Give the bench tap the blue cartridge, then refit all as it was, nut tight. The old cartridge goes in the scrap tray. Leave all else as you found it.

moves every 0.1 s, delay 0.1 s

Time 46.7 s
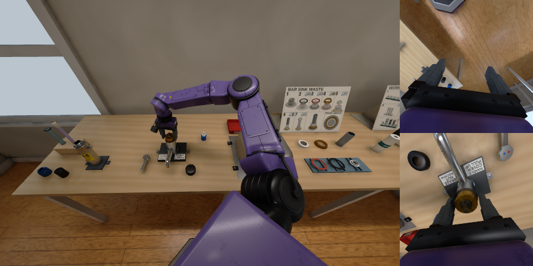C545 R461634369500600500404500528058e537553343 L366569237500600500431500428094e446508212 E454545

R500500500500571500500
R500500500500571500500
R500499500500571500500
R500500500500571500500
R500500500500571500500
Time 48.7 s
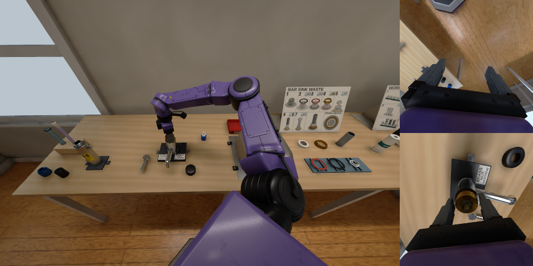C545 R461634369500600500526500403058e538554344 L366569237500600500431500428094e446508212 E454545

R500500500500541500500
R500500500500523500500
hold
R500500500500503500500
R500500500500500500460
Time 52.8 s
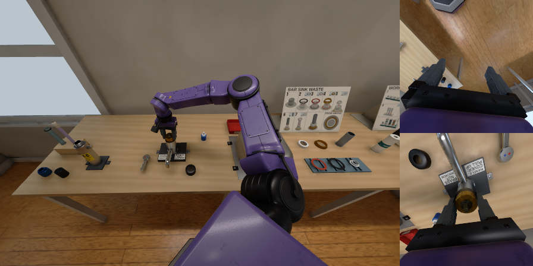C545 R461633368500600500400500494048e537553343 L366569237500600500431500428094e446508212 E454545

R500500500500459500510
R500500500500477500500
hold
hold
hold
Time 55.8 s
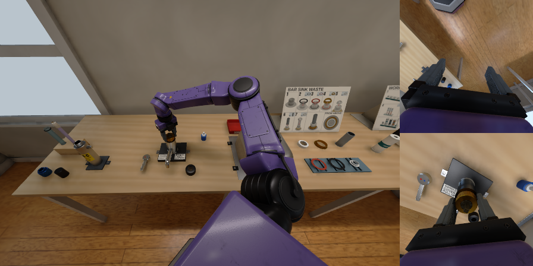C545 R461633368500600500577500564048e538554344 L366569237500600500431500428094e446508212 E454545

R500500500500496500490
R500500500500477500490
R500500500500456500500
R500500500500439500500
R500500500500433500500
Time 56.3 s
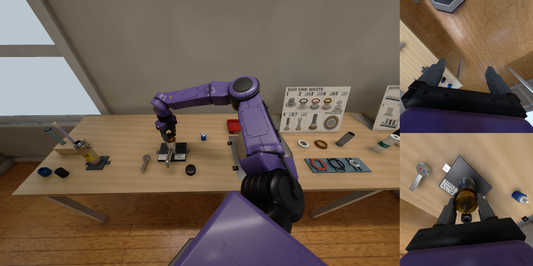C545 R461633368500600500546500589048e538554344 L366569237500600500431500428094e446508212 E454545

R500500500500431500500
R500499500500431500500
R500499500500431500500
R500499500500431501500
R500499500500431501500
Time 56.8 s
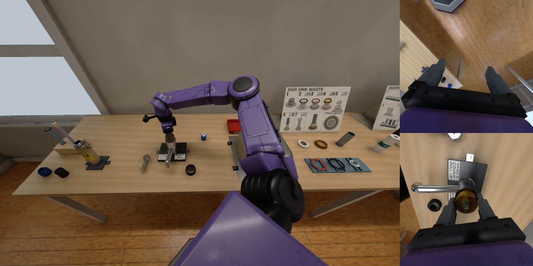C545 R461633368500600500449500586048e538554343 L366569237500600500431500428094e446508212 E454545

R500499500500431500500
R500499500500431500500
R500499500500431500500
R500499500500431500500
R500499500500434500500
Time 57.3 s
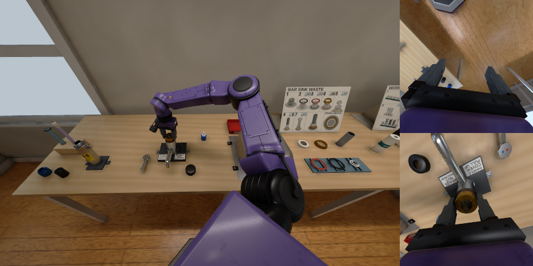C545 R461633368500600500400500502048e538553343 L366569237500600500431500428094e446508212 E454545

R500500500500445500500
R500500500500460500500
R500498500500477500500
R500496500
hold
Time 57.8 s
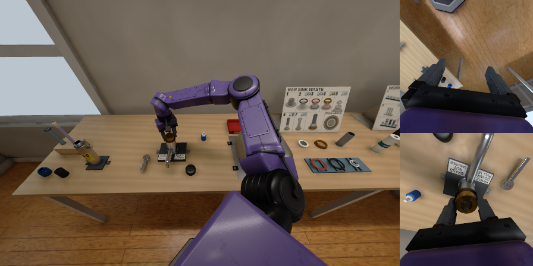C545 R461633368500600500414500448048e538553343 L366569237500600500431500428094e446508212 E454545

hold
hold
hold
R500492500
R501482500
R503469499500501500500
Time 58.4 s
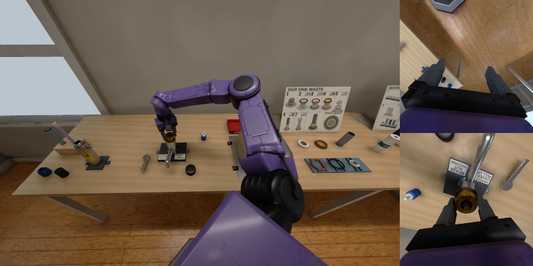C545 R461631368500600500414500448048e538553343 L366569237500600500431500428094e446508212 E454545

R508461498500503500500
R522467494500509500500
R538478490500514500500
R555491486500517500500
R564497484499518500500
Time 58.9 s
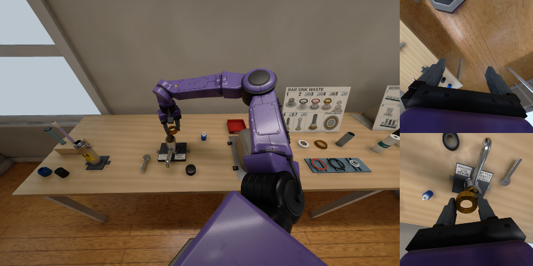C545 R472618366499600501408500460048e552548341 L366569237500600500431500428094e446508212 E454545

R567505483499519499500
R563513483499519499500
R549529486499519499500
R534545490499519499500
R518560494500519499500
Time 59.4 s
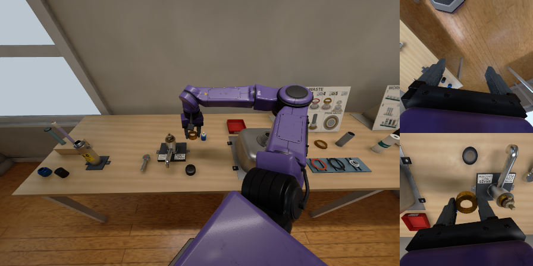C545 R496626360499600500401499487048e576561336 L366569237500600500431500428094e446508212 E454545

R508568497500519499500
R502569499500518500500
R501565500500516500500
R500552500500511501500
R500536500501506501500
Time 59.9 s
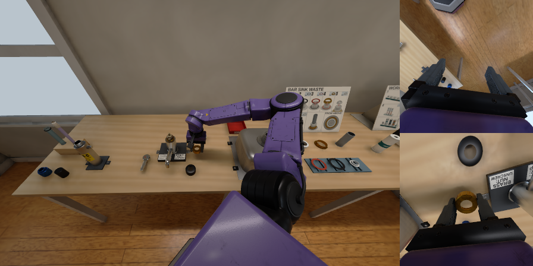C545 R498654359501600499401501512048e572565339 L366569237500600500431500428094e446508212 E454545

R499519500
R500508500
hold
hold
hold
R500507500
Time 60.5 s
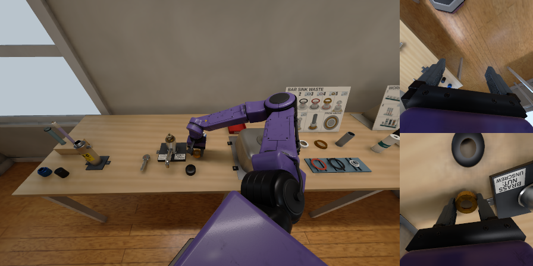C545 R498659359500600500401500513048e570566340 L366569237500600500431500428094e446508212 E454545

R500514499
R500519499
R500518499
R500512500
R500506500500500500516
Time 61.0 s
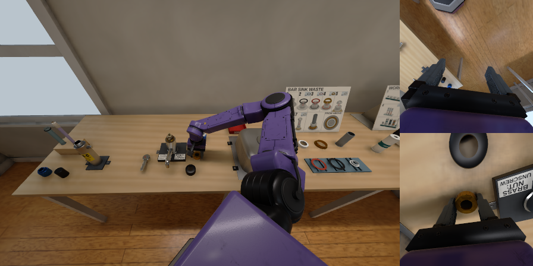C545 R498665359500600500401500513048e568566341 L366569237500600500431500428094e446508212 E454545

hold
hold
hold
hold
hold
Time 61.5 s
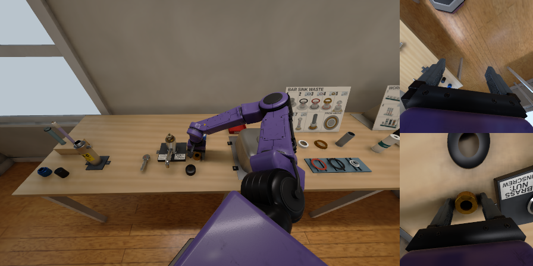C545 R498666359500600500401500513064e567566341 L366569237500600500431500428094e446508212 E454545

R500491500
R500481500
R500462500
R500447500
R500435500500498500500
R499430500500497500500
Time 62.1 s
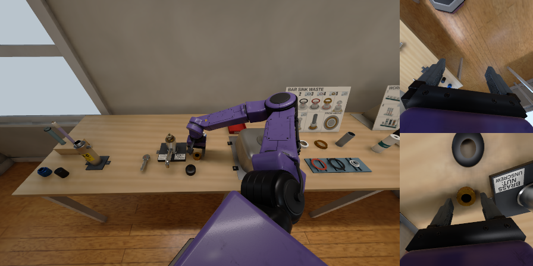C545 R498653359500600500401500513064e574565338 L366569237500600500431500428094e446508212 E454545

R497429500499496500500
R493431502499496499500
R480441506500495499500
R464455510500495499500
R447473513500495499500
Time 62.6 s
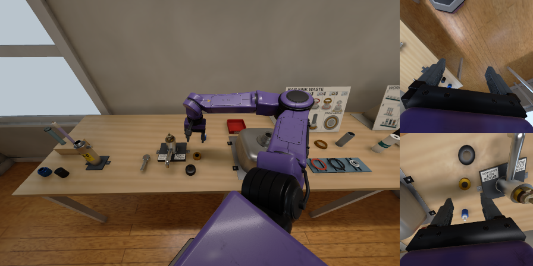C545 R494624361500600500400500507064e572556337 L366569237500600500431500428094e446508212 E454545

R436488516500495500464
R431496517500495500500
R434501516500495501500
R448508512500496501500
R464516508500497501500
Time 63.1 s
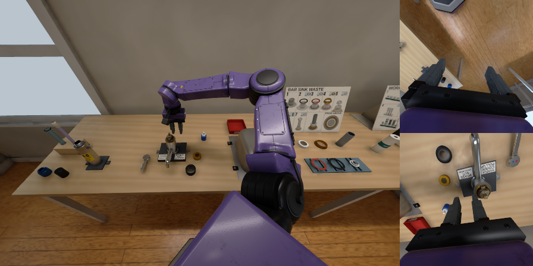C545 R468620367501600500400501500028e544547341 L366569237500600500431500428094e446508212 E454545

R481522505
R493523503501499501500
R499517501
hold
hold
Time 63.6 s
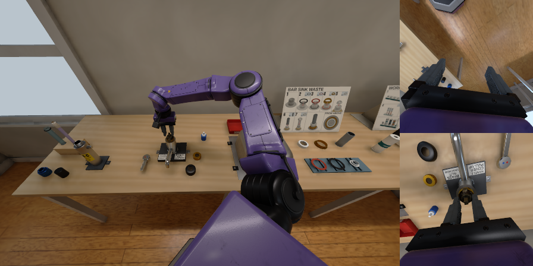C545 R461628368500600500400500498028e538550342 L366569237500600500431500428094e446508212 E454545

R500500500500500500472
hold
hold
hold
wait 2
R500492500
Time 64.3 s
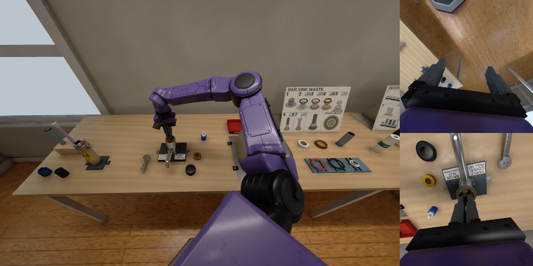C545 R461628368500600500400500498008e538550342 L366569237500600500431500428094e446508212 E454545

R500483500
R501468501
R505459502500501500500
R517463508500504500500
R532475514500508500500
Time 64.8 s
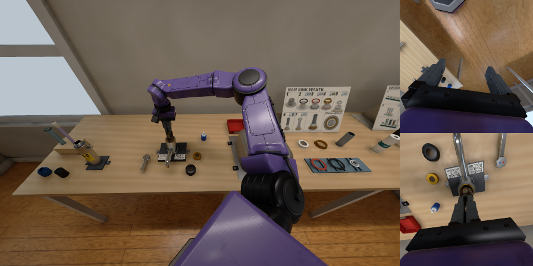C545 R462617369500600500400500498008e539547341 L366569237500600500431500428094e446508212 E454545

R548489522500512500500
R558496527500515500500
R563499529500516500500
R564500529500517499500
R564500529500517499500
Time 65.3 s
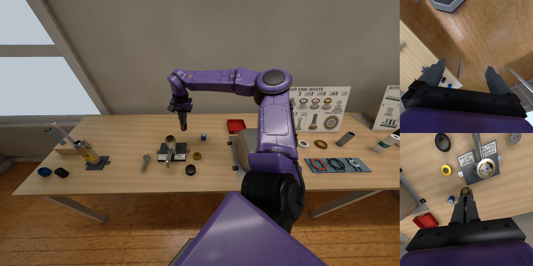C545 R486613380499600500402499519008e559548339 L366569237500600500431500428094e446508212 E454545

R564500529500517499500
R565500530500517499500
R565501530500517499500
R565501530500517499500
R565501530500517499500e526527493
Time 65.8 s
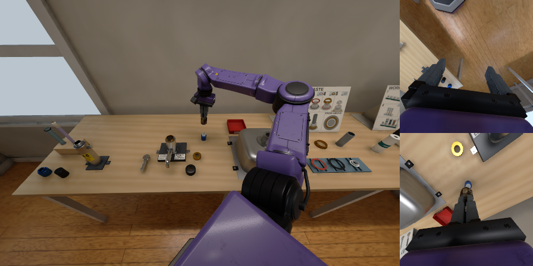C545 R513613392499600500410499543008e575556335 L366569237500600500431500428094e446508212 E454545

R565500530500518499500e522530494
R565500530500518499500e518532495
R565500530500518499500e513525495
R566501530500517499500
R565506529500517499500
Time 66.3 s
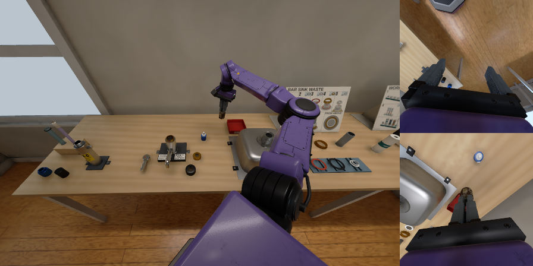C545 R537613404499600500422499563008e582567333 L366569237500600500431500428094e446508212 E454545

R563513528500517499500
R557527526500517499500
R550540523501517499500
R536551517501515499500
R524556512501512499500
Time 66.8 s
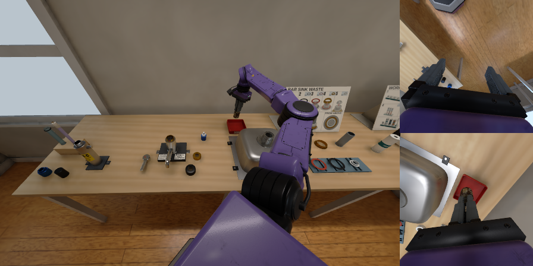C545 R561623415499600499439500580008e582569334 L366569237500600500431500428094e446508212 E454545

R512548506
R505536503
R501519501501501500500
hold
hold
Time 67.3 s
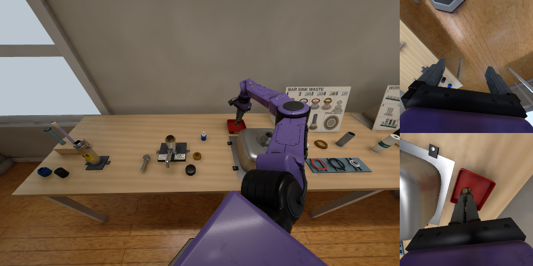C545 R566640417500600500446500584008e580571335 L366569237500600500431500428094e446508212 E454545

hold
hold
R500506500
R500514500
R500526500
R500532500
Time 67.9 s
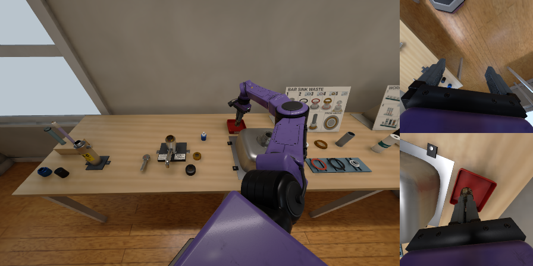C545 R566642417500600500446500584008e579571336 L366569237500600500431500428094e446508212 E454545

R500531500
R500523501
R500512500
R500504500500500500520
hold
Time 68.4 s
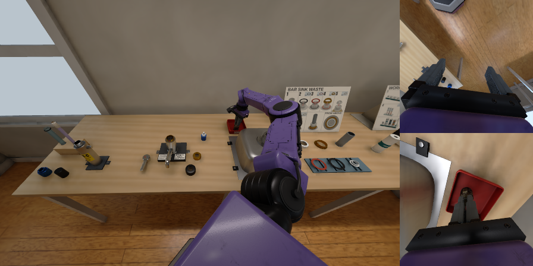C545 R566652417500600500447500584008e576572338 L366569237500600500431500428094e446508212 E454545

hold
hold
hold
hold
hold
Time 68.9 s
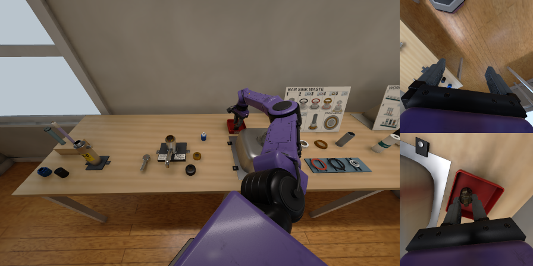C545 R566653417500600500447500584028e576572338 L366569237500600500431500428094e446508212 E454545

hold
R500494500
R500486500
R497474498
R492468496500499500500
R479472491500497500500
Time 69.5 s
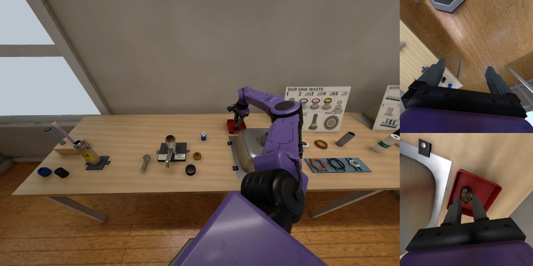C545 R565647417500600500446500584028e579571336 L366569237500600500431500428094e446508212 E454545

R465482487500495500500
R451492482500493500500
R443497479500493500500
R440500477500493500500
R439500477500493500500
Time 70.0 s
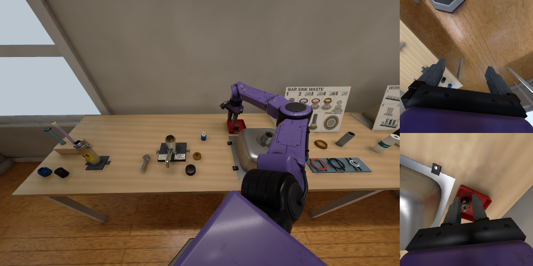C545 R551641411500600500441500580028e581571334 L366569237500600500431500428094e446508212 E454545

R439500477500493500500
R438500477500493500500
R438500476499493501500
R440500477499493501500
R447502480499493501500
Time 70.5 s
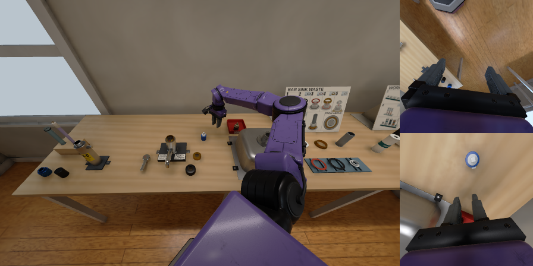C545 R525641402501600500433500574028e575566338 L366569237500600500431500428094e446508212 E454545

R457505484500493501500
R473510490
R486513494
R496511498500499500500
hold
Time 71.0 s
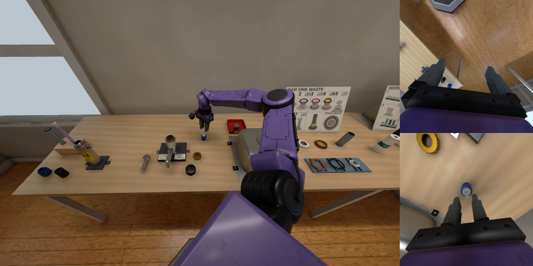C545 R509644395500600500427500568028e567563341 L366569237500600500431500428094e446508212 E454545

hold
R500500500
hold
R500501500
R500507500500502500500
R500515500500503500500
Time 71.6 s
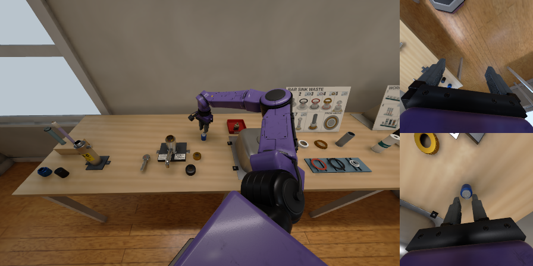C545 R508646395500600500427500568028e566563341 L366569237500600500431500428094e446508212 E454545

R500521500
R500522501
R500515500
R501508500
hold
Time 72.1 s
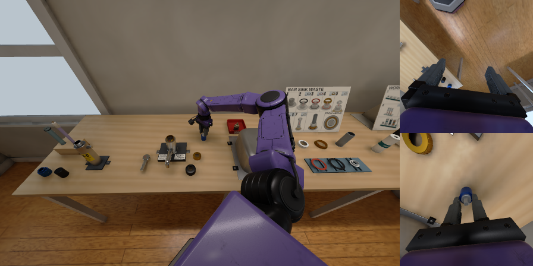C545 R508653395500600500428500570028e564565342 L366569237500600500431500428094e446508212 E454545

R500500500500500500472
R500500500
hold
hold
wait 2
R500492500
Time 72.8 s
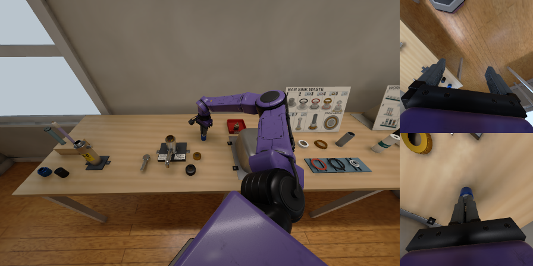C545 R508653396500600500428500570008e564565342 L366569237500600500431500428094e446508212 E454545

R500482500500501500500
R500464500500504500500
R499449499500510500500
R497437498500525500500
R493433495500540500500
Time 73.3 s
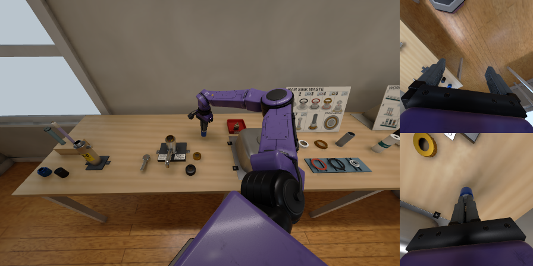C545 R508639395500600500436500577008e568561340 L366569237500600500431500428094e446508212 E454545

R484435491500553500500
R473440485500558500500e493484499
R461451478500560500500e484483502
R451463472500560500500
R445478468499560500500
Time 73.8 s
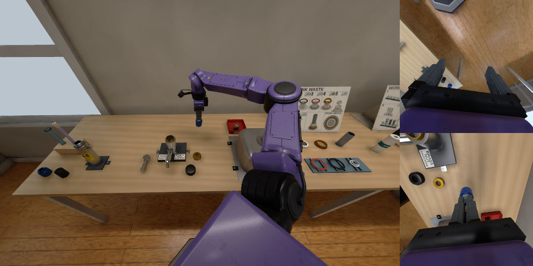C545 R496615389500600500513500599008e564554340 L366569237500600500431500428094e446508212 E454545

R441489465499560500500
R440496465500560500500
R439499465500560500500
R443500468500560501500
R449502471500559501500
